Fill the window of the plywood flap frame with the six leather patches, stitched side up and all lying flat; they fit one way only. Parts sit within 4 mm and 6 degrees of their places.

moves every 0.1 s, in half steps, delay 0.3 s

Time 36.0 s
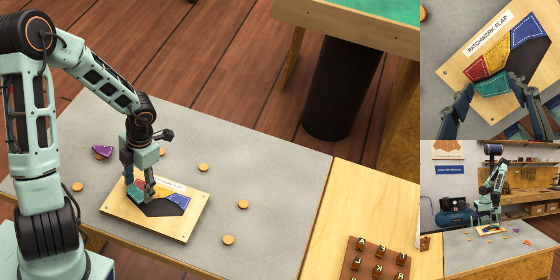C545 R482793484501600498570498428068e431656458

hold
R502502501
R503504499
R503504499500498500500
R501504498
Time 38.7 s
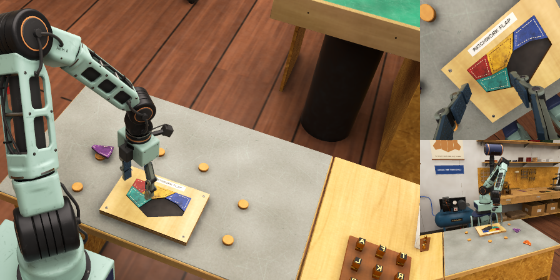C545 R481788487501600500573499432079e429654455

R427482598523452493497
R431502589493456501500
R444518573463462507500e450574596
R461528555446470508500e455600618
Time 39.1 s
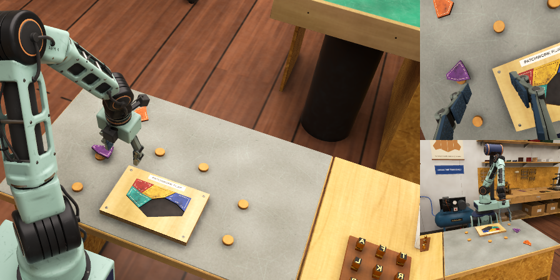C545 R468779507503597526591509459079e431646442

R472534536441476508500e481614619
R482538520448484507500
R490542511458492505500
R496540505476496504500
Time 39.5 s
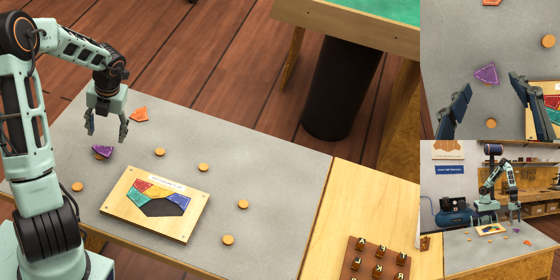C545 R456782523494600504599506485076e423660459

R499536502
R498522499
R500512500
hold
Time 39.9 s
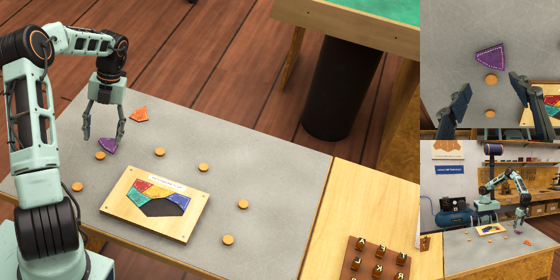C545 R453790526492596472599506491076e425680477

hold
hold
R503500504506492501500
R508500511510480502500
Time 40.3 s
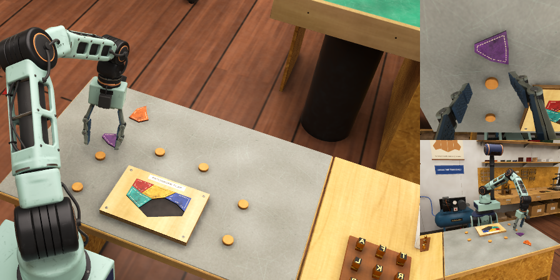C545 R453794526491596472599507491076e425682478

R514500518514468502500
R517500526518458504500
R521498530522446504500e509480491
R524500533524440500500e510480489
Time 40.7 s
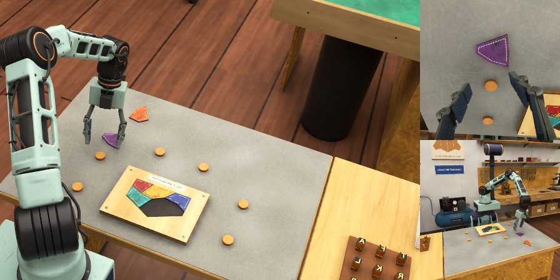C545 R454794527492597476600508499076e425680477

R522500533521444497500e511480490
R519502526518454495500e511484492
R514502518512468497500e508488493
R508504511508480497500
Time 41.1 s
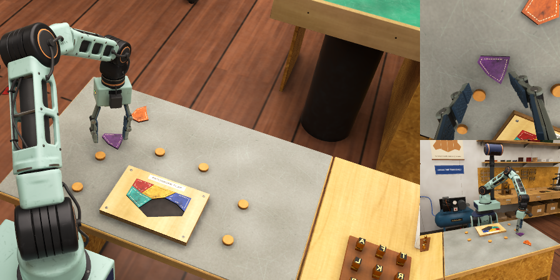C545 R458794534496599489592508537076e428676475

R504504506505490498500
R499504502
R500502500
R500502500
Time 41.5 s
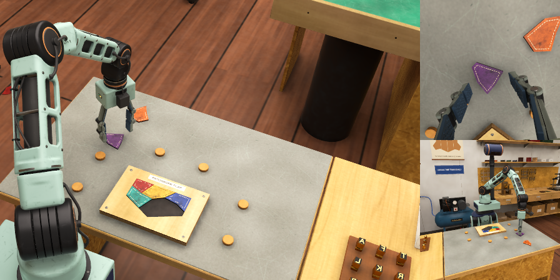C545 R461794538501600498579501561076e430674474

hold
hold
R500510500
R498520499
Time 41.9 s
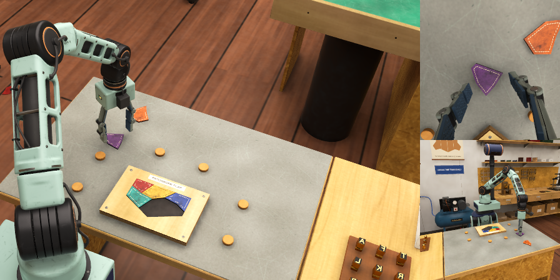C545 R461795538501600499578500562076e430674474

R498524499
R500520500500502500493
R502512501
hold
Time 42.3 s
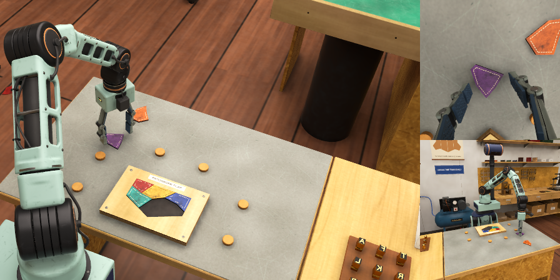C545 R461798538501600499578500562076e430675474

R500502500
hold
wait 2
R500500500500500500485
hold
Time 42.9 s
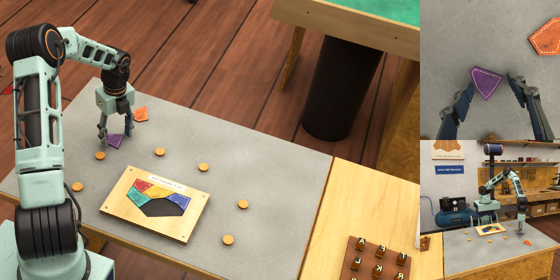C545 R461800538501600499579500561069e430676476

hold
hold
hold
R500500500500500500494
hold
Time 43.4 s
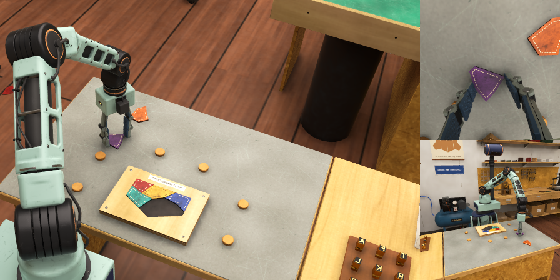C545 R461800538501600499579500561059e430676476

hold
R501480498
R502462496506504501500
R508454488522518499500
R515458478536534499500
R523460465541550502500
R533466454540564508500
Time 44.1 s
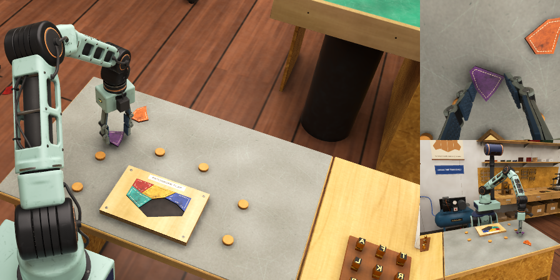C545 R462796538501600501580499560059e430673473

R538474447533570514500e542438434
R540478444526574519500e552450441
R541484442518574522500e550462451
R541490442510574525500e533474463
